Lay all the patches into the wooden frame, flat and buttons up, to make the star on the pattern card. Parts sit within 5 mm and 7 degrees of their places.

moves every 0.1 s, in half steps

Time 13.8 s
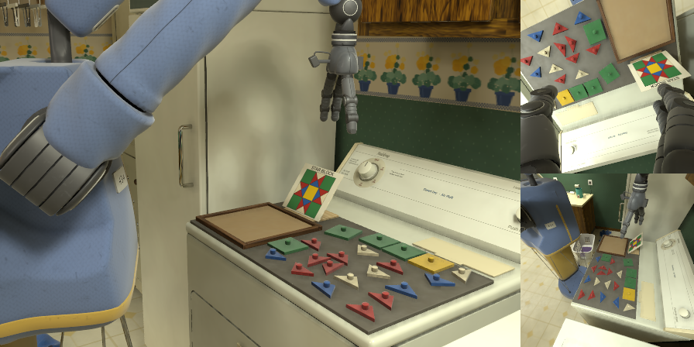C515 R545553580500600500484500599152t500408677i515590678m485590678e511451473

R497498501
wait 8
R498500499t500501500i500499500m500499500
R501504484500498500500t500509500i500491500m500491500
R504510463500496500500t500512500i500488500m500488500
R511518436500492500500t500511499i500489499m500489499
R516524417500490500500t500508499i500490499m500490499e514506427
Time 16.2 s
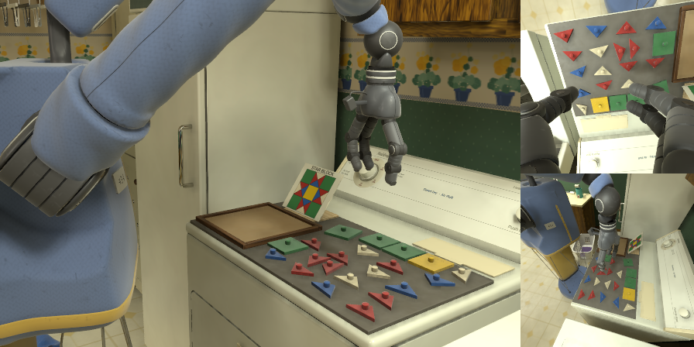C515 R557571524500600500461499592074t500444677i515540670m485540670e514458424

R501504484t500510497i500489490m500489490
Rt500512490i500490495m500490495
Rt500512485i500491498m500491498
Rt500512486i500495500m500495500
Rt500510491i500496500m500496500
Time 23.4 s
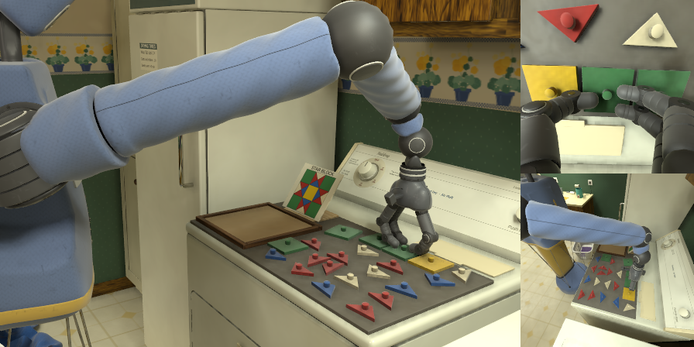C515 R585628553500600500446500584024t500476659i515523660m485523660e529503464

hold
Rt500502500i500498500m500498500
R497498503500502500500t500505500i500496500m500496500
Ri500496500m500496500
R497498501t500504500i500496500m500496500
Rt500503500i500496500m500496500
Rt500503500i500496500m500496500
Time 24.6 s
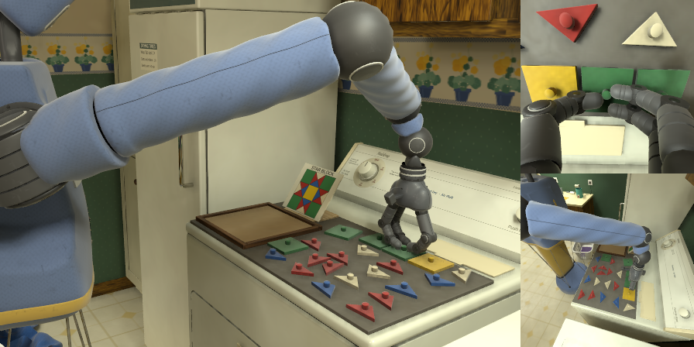C515 R585628553500600500447500585008t500482658i515513660m485512660e529503464

R497496501m500496500
R497490501t500501500i500499500m500501500
R497480501t500504499i500497499m500500499
R497466501m500500499
R495458503t500503500i500497500m500497500
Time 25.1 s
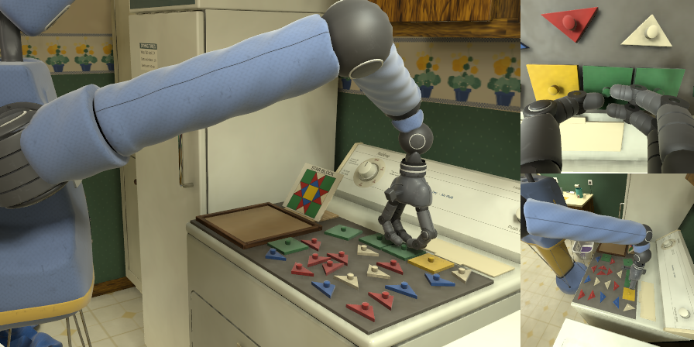C515 R585625553500600500447499585005t500484658i515513660m485510659e529501464

R479460512t500501500i500499500m500500501
R461468523t500502499i500498499m500499500
R438476538500502500500
R422482550t500503498i500496498m500499499e495488521
R409488558500502500500t500503499e494490530
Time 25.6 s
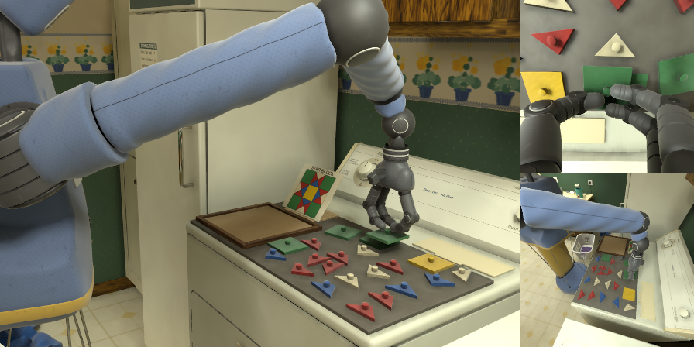C515 R574617561500600501448499585004t500485658i515514661m485508659e527496465

R404494560500502500500e497496533
R403496562500504500500e499502535
R405496561e497502539
R404498560499502502500e498506542
R404498558499502502500e498506544
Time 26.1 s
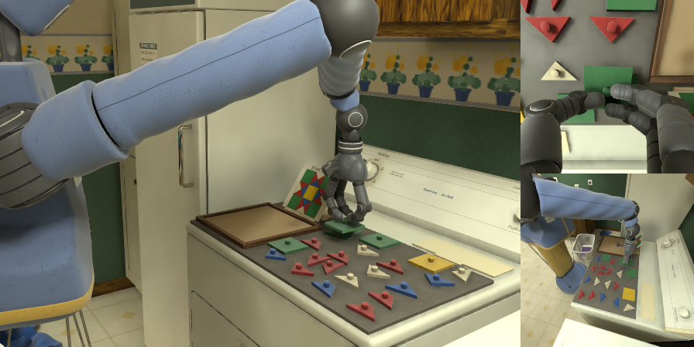C515 R550617576501600500450500586003t500485659i515514661m485508659e526495474

R403496562e496504549
R404500560500502500500e493506551
R411504556500504500500e495512551
R420512549e497514547
R443514538e499514535
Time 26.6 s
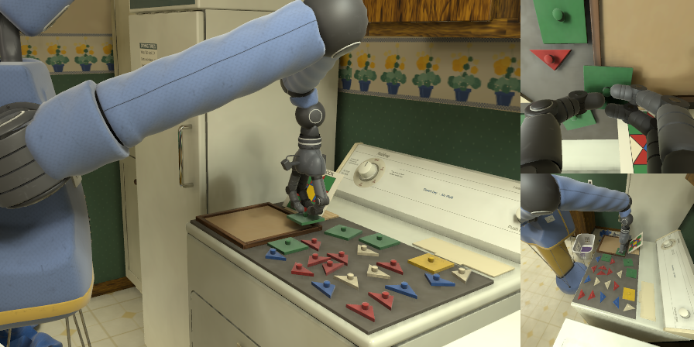C515 R527618591501600500452501588003t500485659i515514661m485508659e524495488

R462512525501500503500e500514523
R482506511
hold
hold
R497496501
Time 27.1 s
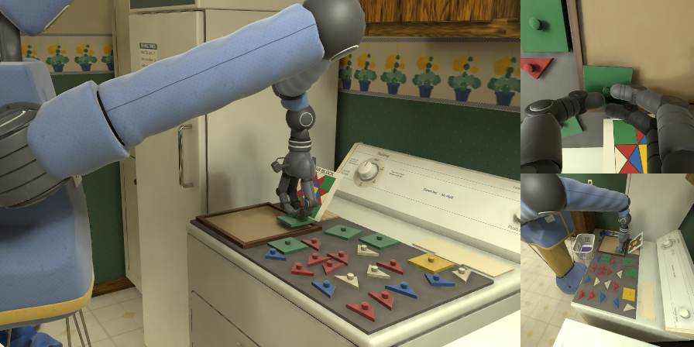C515 R522620594500600500452500588003t500485659i515514661m485508659e524497491

R497498503
R497506501500494500500
R499514502500488500500
R499518502500490500500
R497516501501494498500
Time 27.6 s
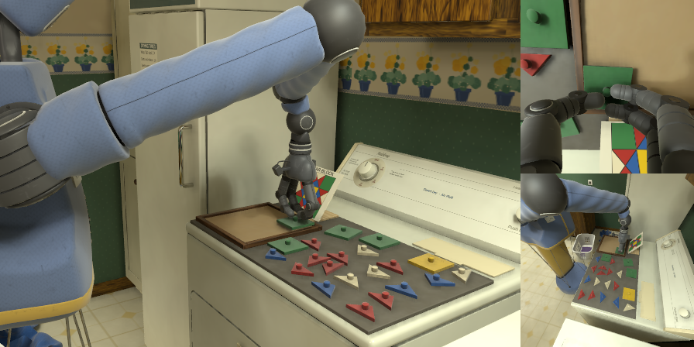C515 R522623595500600500447500585003t500485659i515514661m485508659e524498491

R497510501
R497506501
R499504502
R502504501
hold
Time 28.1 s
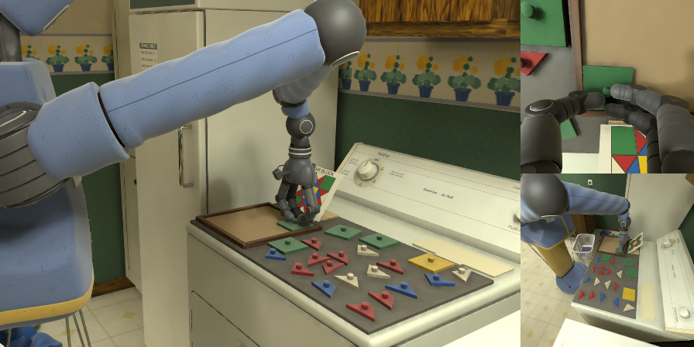C515 R522625595500600501446500584003t500485659i515514660m485508659e524499491

R503500499
hold
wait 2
R500502500t500501499i500498499
Rt500499500i500499500
R500502500t500498500i500501500m500502500
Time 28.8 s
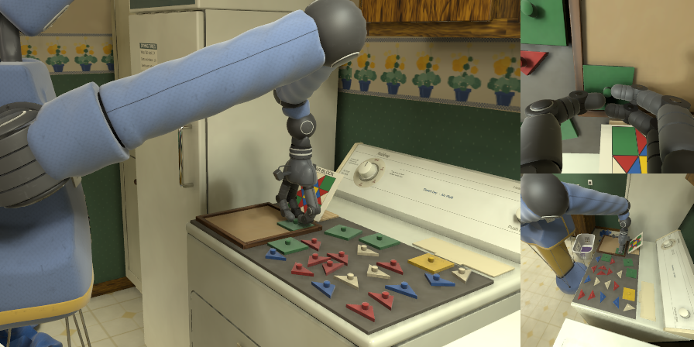C515 R523625595500600501446500584003t500485658i515515660m485508659e525499491

Rt500497500i500503500m500503500
Rt500496500i500504500m500505500
Rt500492500i500509500m500511500
R497490501i500510501m500511501
R497480501i500506500m500509501
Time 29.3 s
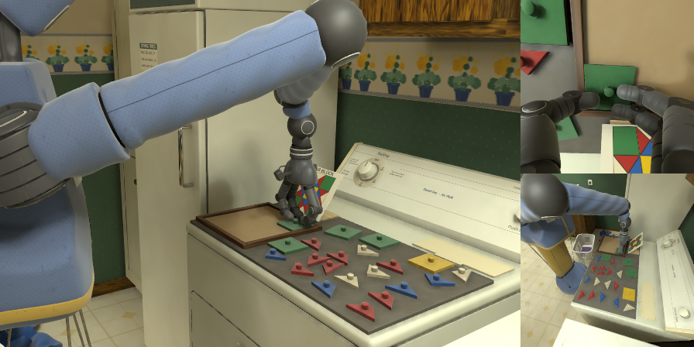C515 R523625594500600501446500584020t500478659i515523660m485518659e525499491

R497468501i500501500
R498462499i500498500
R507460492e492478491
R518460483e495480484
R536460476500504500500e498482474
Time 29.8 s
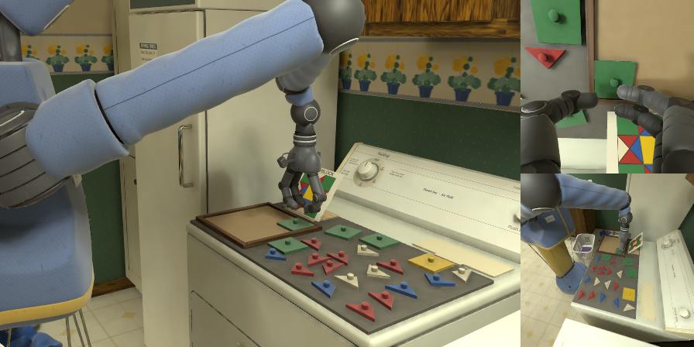C515 R525616593501600501446500584024t500476659i515523660m485522660e523494488

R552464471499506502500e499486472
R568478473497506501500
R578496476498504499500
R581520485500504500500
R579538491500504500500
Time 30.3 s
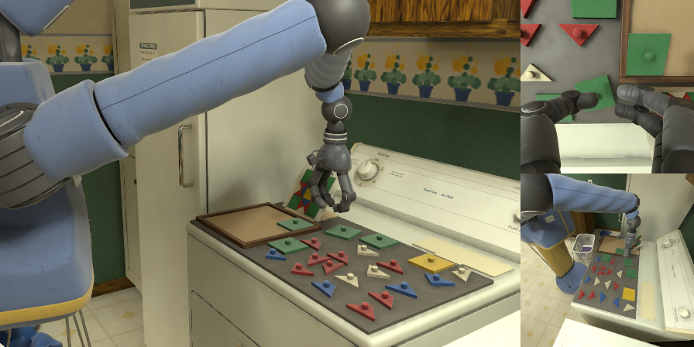C515 R543613586499600500450499587024t500476659i515523660m485522660e524494482

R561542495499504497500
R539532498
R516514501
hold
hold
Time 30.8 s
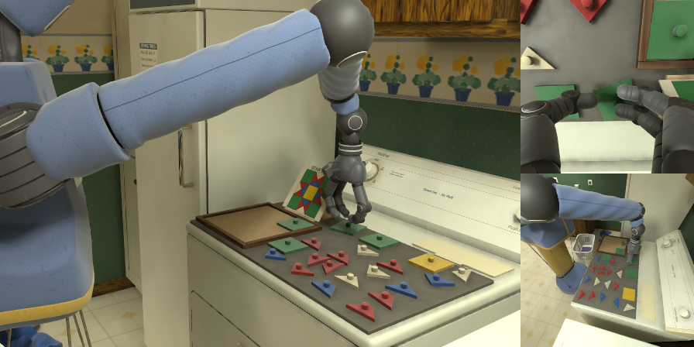C515 R553621585500600500451500587024t500476659i515523660m485522660e526499484

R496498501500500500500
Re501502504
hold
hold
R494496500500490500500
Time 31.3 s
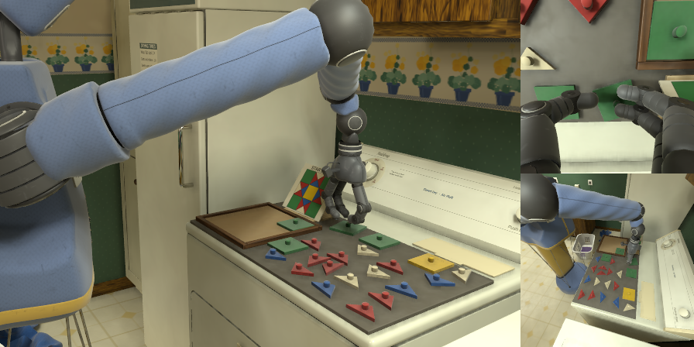C515 R553621585500600500451500587024t500476659i515523660m485522660e526499484

R487496500500478500500
R487494502500464500500
R488494504501452498500e490482509
R494494511501444498500e488480517
R501498515500444500500e490488524
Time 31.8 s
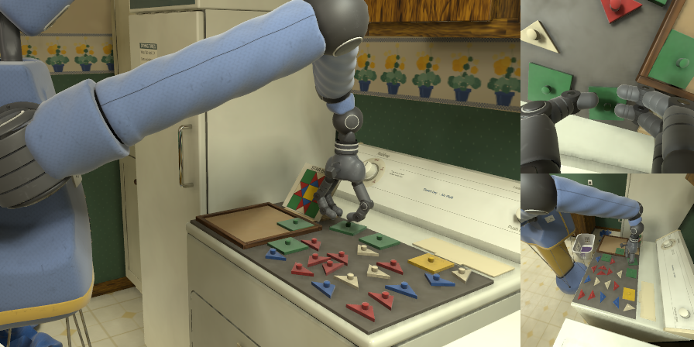C515 R551620586500600500421500561024t500476659i515523660m485522660e524494485

R510500520500446500500e490492530
R516500522500452500500
R514498520500464500500
R508500513501478498500
R504498508501490498500
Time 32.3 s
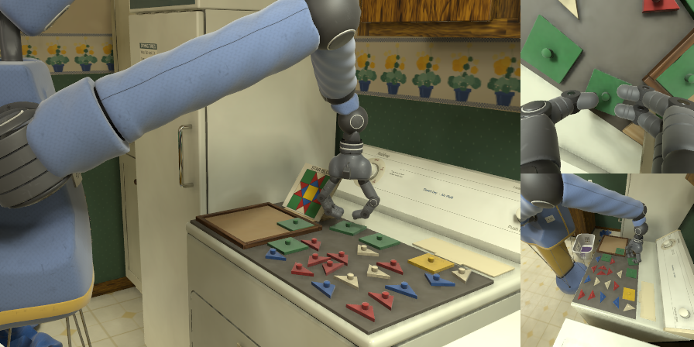C515 R555621590500600500406500533024t500476659i515523660m485522660e521492492

hold
hold
hold
R497514501t500505500i500495500m500495500
R497530501500498500500
R497534501t500505500i500495500
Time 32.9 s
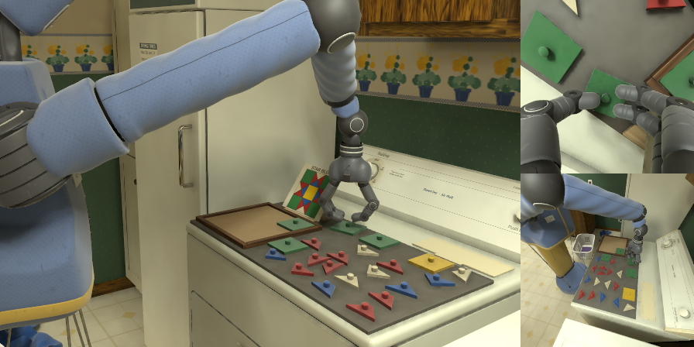C515 R555624590500600500405500532017t500479659i515520660m485519660e522494493

R499524502t500503500i500495500m500495500
R497512501t500503500i500495500
Rt500503500i500495500m500495500
Rt500504500i500495500m500495500
Rt500499500i500495500m500500501
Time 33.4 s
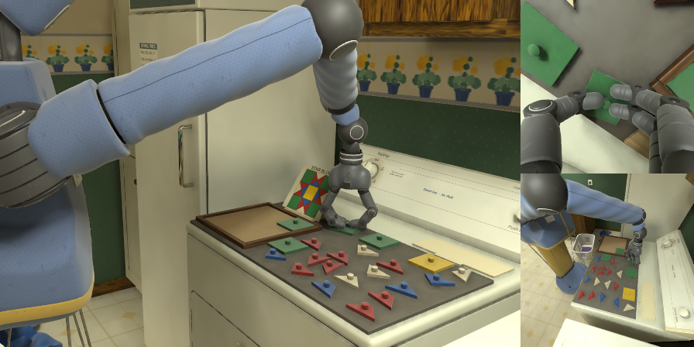C515 R555627591500600500405500531007t500484659i515513660m485513660e523496493

Ri500495500m500501500
Rt500501499i500500499m500498499
Rt500503499i500500499m500497499
hold
R497490501
R497480501m500497499
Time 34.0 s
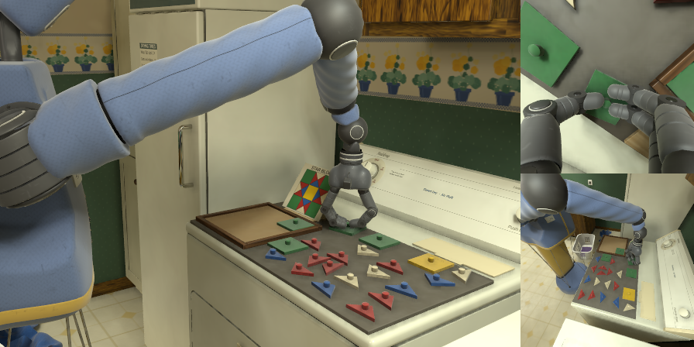C515 R555627591500600500405500531005t500484659i515510660m485513660e523496493

R496466501t500502499
R492458499e491478497
R474458495e491474490
R449462493500502500500e493476483
R421460490500504500500e494476475
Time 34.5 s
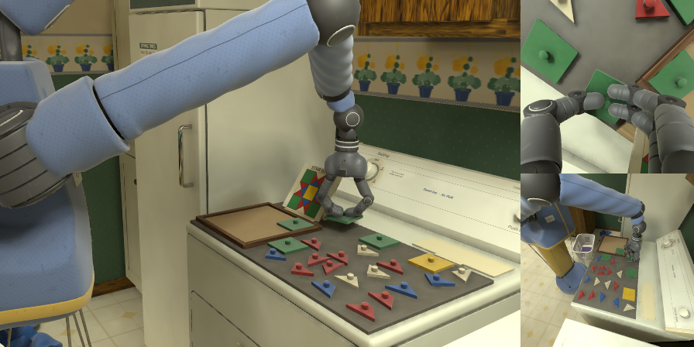C515 R550618590500600500405500532005t500484659i515510660m485513661e521490490

R403456488500506500500e490470473
R394466489499506502500e491474478
R394480494499506502500
R399492499499506502500
R406498504499506502500t500503499i500499500
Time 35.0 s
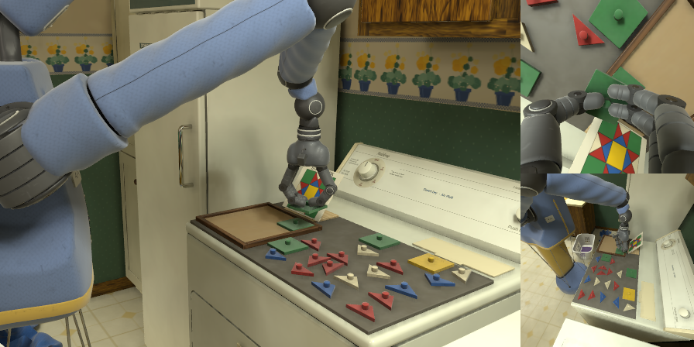C515 R525611588501600501407500537005t500484659i515510660m485513661e518483484

R416498510499506502500
R423498516499506502500m500496498e494498523
R430498520499506502500
R437498525499506502500
R446498528499506502500
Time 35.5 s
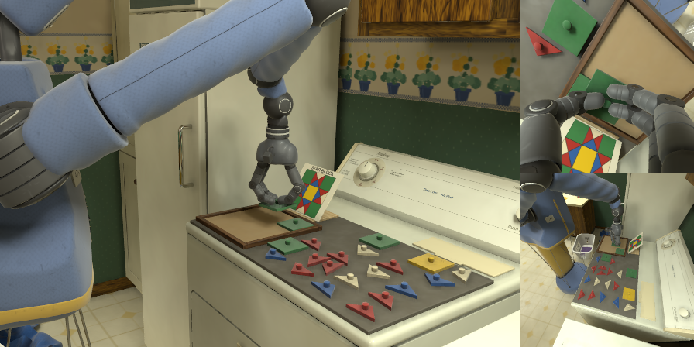C515 R506611592500600501409500542004t500485659i515509659m485513661e517483490

R452498535500506500500
R461498540500506500500
R468498544500506500500
R476496551500506500500e488506549
R483498556500506500500e485506552
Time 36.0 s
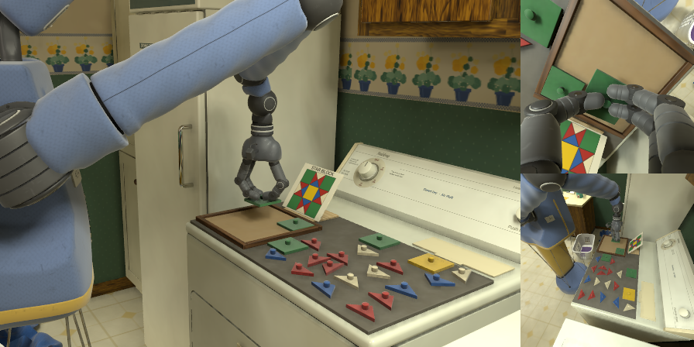C515 R497611602500600501412500547004t500485659i515509659m485513661e514484501

R492506561500506500500e488516555
R499514565500506500500e489524557
R505526565502506501500e491530558
R509534560502506501500e494536555
R508528545e496532543
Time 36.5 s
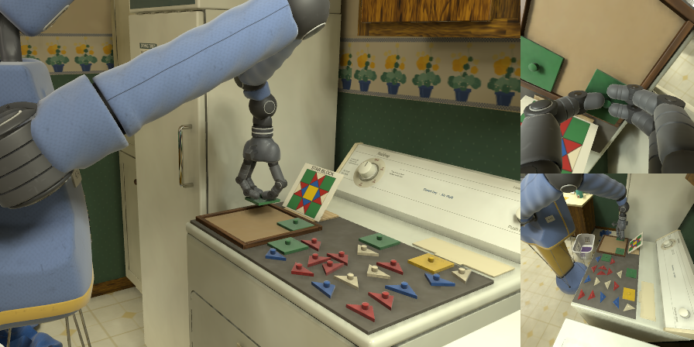C515 R497617618499600500415499552004t500485659i515509659m485513661e511489516

R506518532501502498500e498524531
R502508513
R499502504
hold
hold
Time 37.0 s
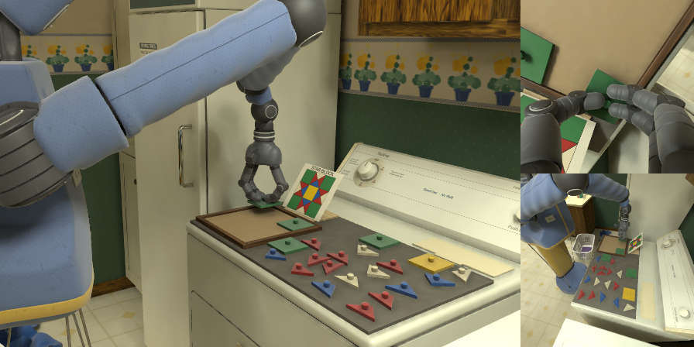C515 R498620622500600500415500553004t500485659i515509659m485513661e511492520

R497508501
R499518502
R499522502500498500500
R499518502
R497514501
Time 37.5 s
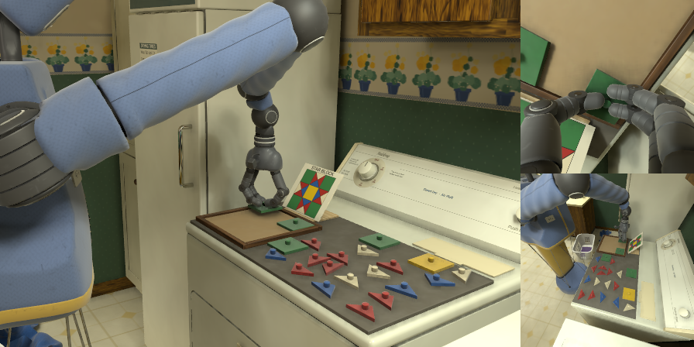C515 R499624623500600500415500552004t500485659i515509659m485513661e512495521

R497508501
R497502503
R497500508
R497500508
R499500504
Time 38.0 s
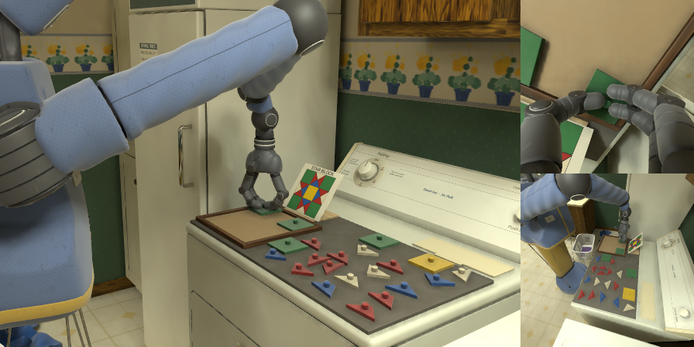C515 R499625623500600500415499552004t500485659i515509659m485513661e512496522

R499498502
hold
R497498501
hold
Rt500502499m500497498
R497500501t500501500m500499500
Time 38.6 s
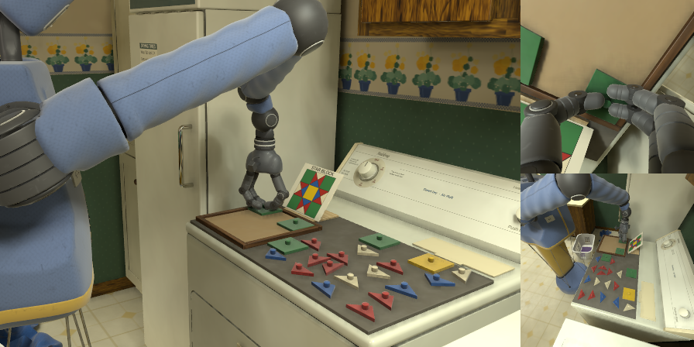C515 R499626624500600501415499552004t500485659i515509659m485513661e512496522

Rt500499500i500501500m500501500
Rt500498500i500503500m500502500
Rt500496500i500504500m500504500
Rt500495500i500505500m500505500
Rt500493500i500511501m500508500
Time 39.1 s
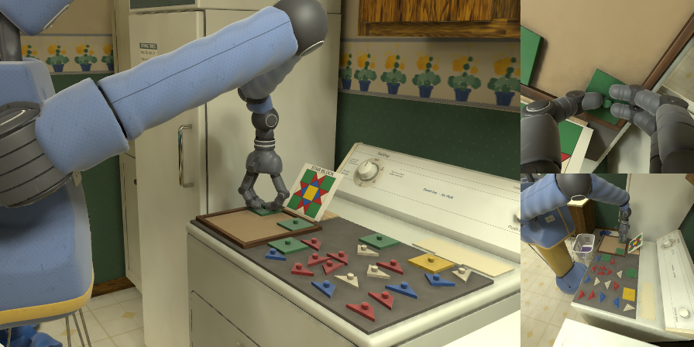C515 R499626624500600501415499552012t500481659i515513659m485517661e512496522

R498492499m500506499
R498482499i500507500
R498470499
R501464498e491478495
R515466488500496500500
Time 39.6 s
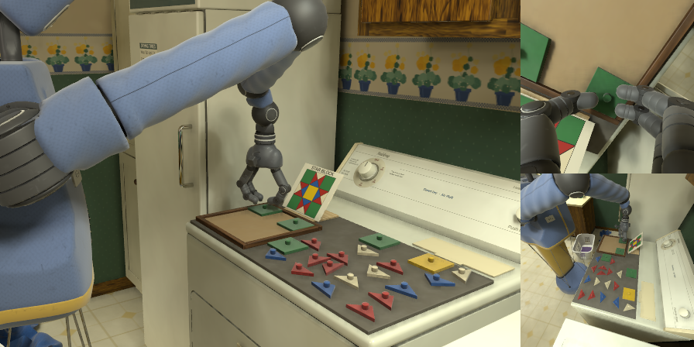C515 R499621624500600501415499552025t500475659i515522660m485523660e511493521

R532474475500490500500
R556480460500484500500
R573486447500480500500
R585492436500476500500e517486443
R590496433498474499500
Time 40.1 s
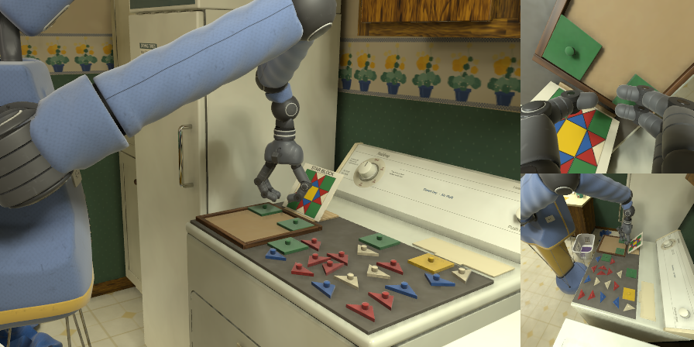C515 R515617612499600501408499538025t500475659i515522660m485523660e514488508

R592496434499474497500
R590498435501474498500
R590498435501476498500e513492449
R590498433498476499500
R590498435498474499500
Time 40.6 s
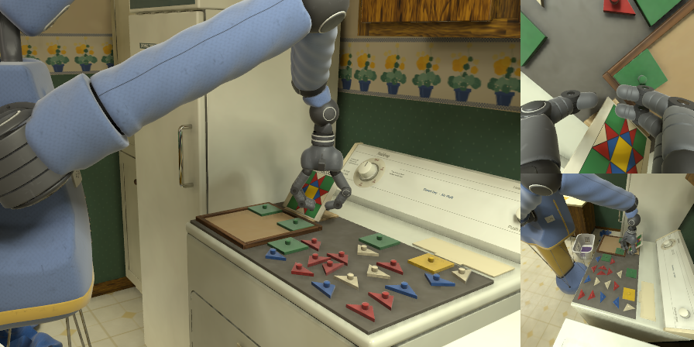C515 R539617594500600501401499516025t500475659i515522660m485523660e517485494

R590498433499474497500
R592498434501476498500
R590498435501476498500e521522456
R583506442499476497500e532544456
R573516447499478497500e531550464
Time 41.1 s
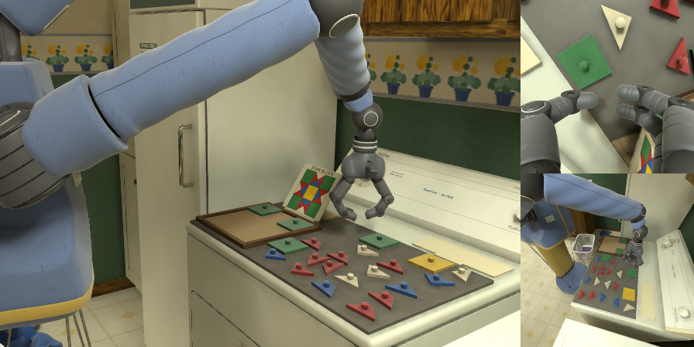C515 R563617577500600501400500493025t500475659i515522660m485523660e522488481

R553518461499486497500e522538480
R532514475498492499500e511522493
R511506491e504510501
R500500500501498498500
R497498503
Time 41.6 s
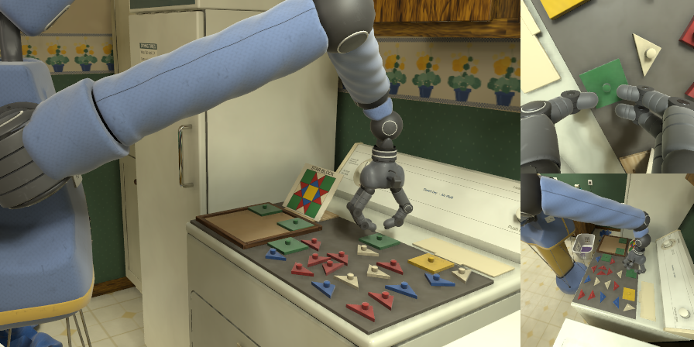C515 R572621571500600501401500485025t500475659i515522660m485523660e524493477

hold
R497500501t500506500i500496500m500496500
R497514501i500495500m500495500
R497528501t500506499m500495500
R499532502i500495500m500495500
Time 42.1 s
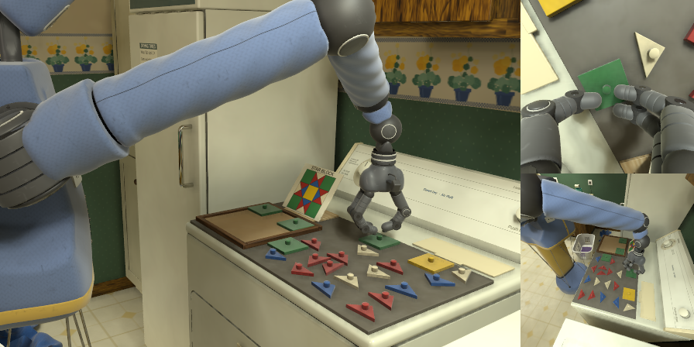C515 R572623571500600501401500485016t500480659i515519660m485519660e525495477

R499522502t500503500i500495500m500495500
R497510501i500495500m500495500
R496502501t500503500i500499500m500495500
Rt500504500i500501500m500495500
Rt500499500m500495500
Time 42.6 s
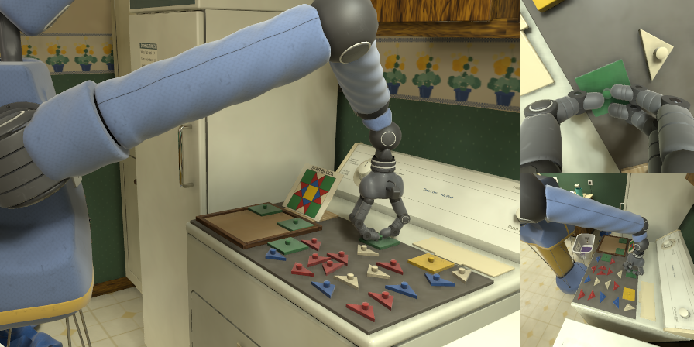C515 R572627571500600501401500485006t500484659i515514660m485512660e526497478

Rm500495500
Rt500501499i500498500m500500499
Rt500503499m500501499
R497496501
R497490501
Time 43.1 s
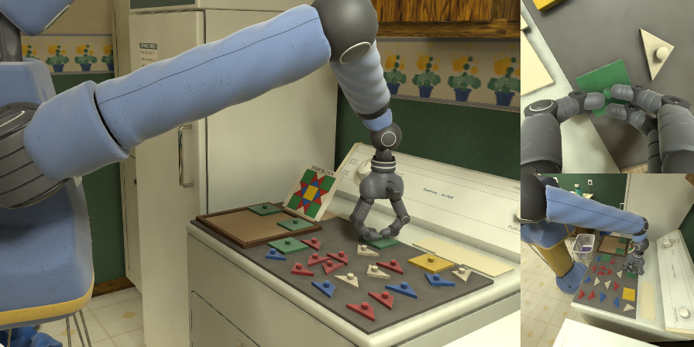C515 R572627571500600501401500485004t500485659i515514660m485509659e526497478

R497480501
R497466501i500498499
R494458500i500497499
R478460501
R456468504
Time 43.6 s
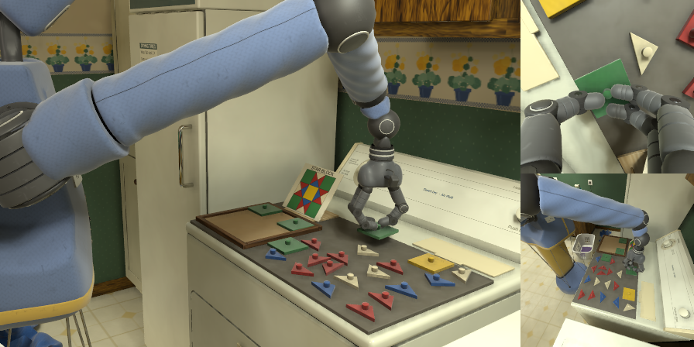C515 R569619571500600501401501485004t500485659i515514660m485509659e524493476

R431476504498502499500e492480493
R412480504e491480489
R399486506499502502500e494486487
R393496504499504502500e498494489
R392498506e499494491
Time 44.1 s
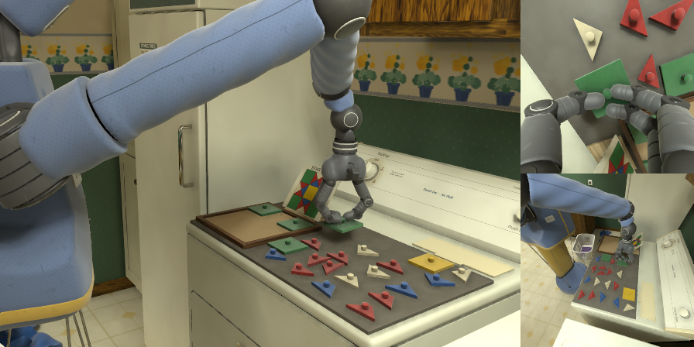C515 R548617572501600500401501487004t500485659i515514660m485509659e522487472

R392498506499502502500e499496497
R392498508499502502500t500502499m500499500e499498502
R391498505499504502500i500497498e498498506
R391498505499504502500t500503499e499498510
R392498506e497498514
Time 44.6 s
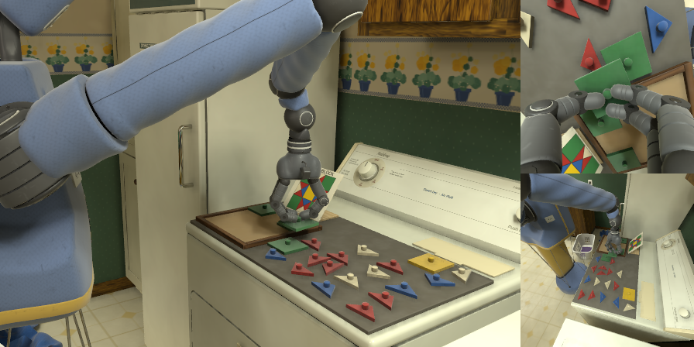C515 R518617573501600500400501490004t500485659i515514660m485509659e521485473

R392498506499502502500e498500518
R392500506499504502500e497500522
R401506504e498504525
R413512506499502502500e501510528
R435514503t500502499e502512524
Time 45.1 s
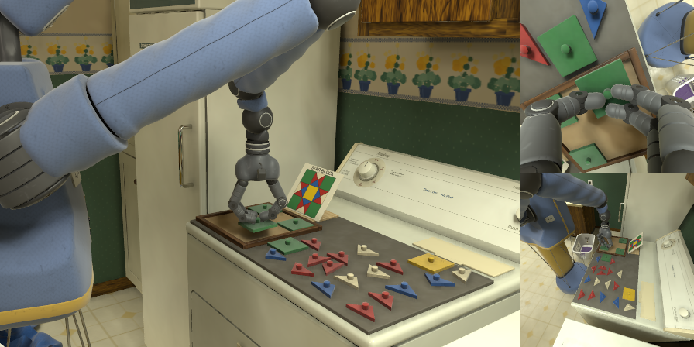C515 R493618575501600500400501493003t500486659i515514660m485509659e519484480

R457512502t500501499
R478506501
R491500501
Ri500497499
hold
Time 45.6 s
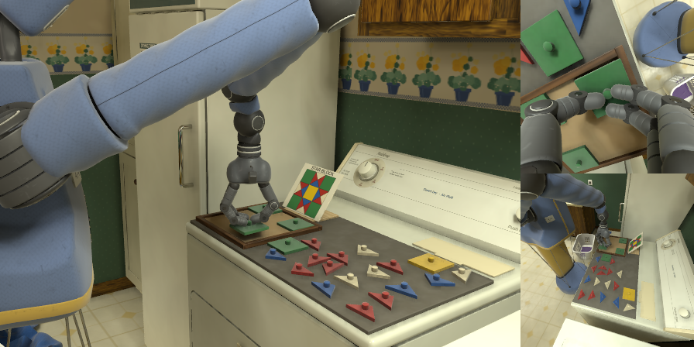C515 R489620575500600500400500493004t500485659i515514660m485509659e520485482

hold
R499508504
R499518504
R499522504500498500500
R497520501
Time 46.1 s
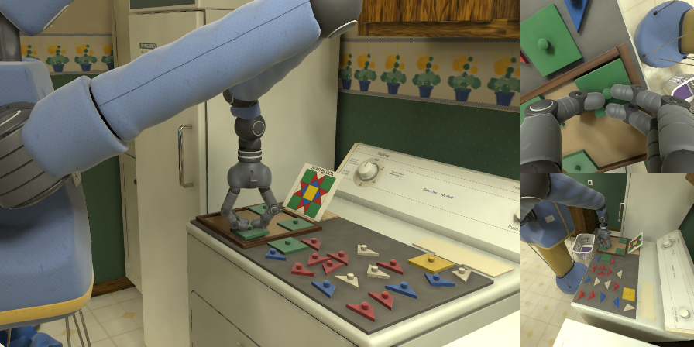C515 R490624575500600500400500492004t500485659i515514660m485509659e521487483

R497514501
R496508501
R496502499
R497500495
R497500495
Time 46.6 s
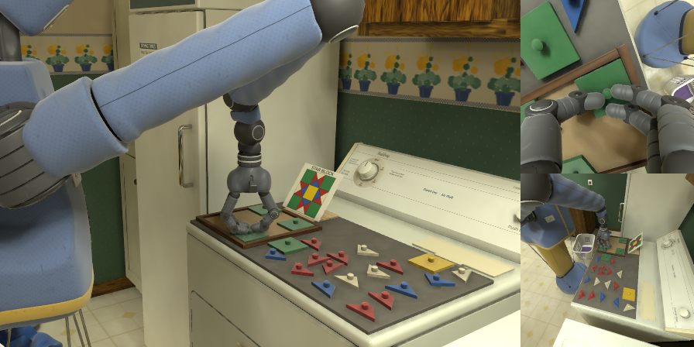C515 R489626575500600500400500492004t500485659i515514660m485509659e522489483

hold
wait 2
R496500499t500501500i500499499
R496502499t500501500i500499500
Rt500498500i500502500m500502500
Rt500497500i500503500m500503500
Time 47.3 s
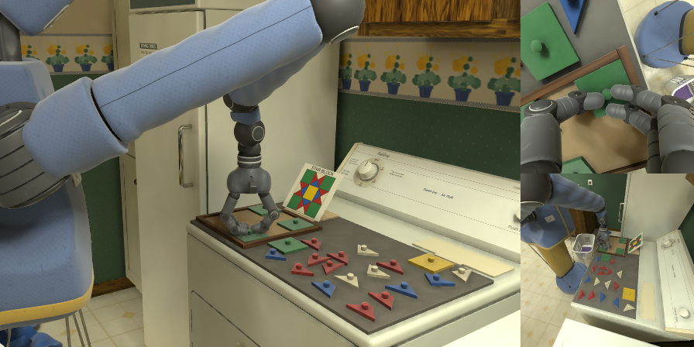C515 R489626574500600500400500492006t500484659i515514660m485509659e522489483

Rt500496500i500505500m500505500
R497498501t500492500i500508500m500511500
R497492501t500491500m500511500
R497482501t500491500m500508501
R497470501t500498500i500501500
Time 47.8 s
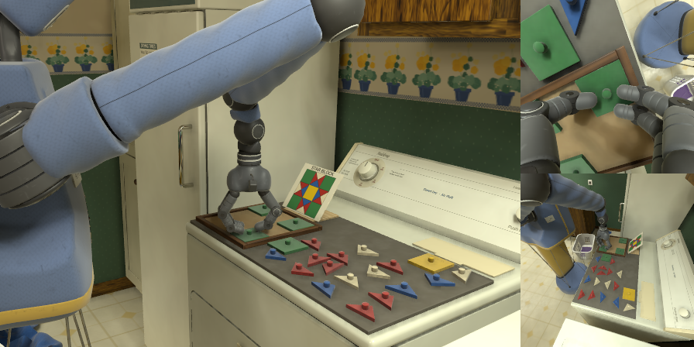C515 R489624574500600500400500492026t500473658i515523660m485521659e522489483

R500462500t500502500e489476488
R515466492500496500500
R533476484500490500500
R556482471500484500500
R572486463498480499500
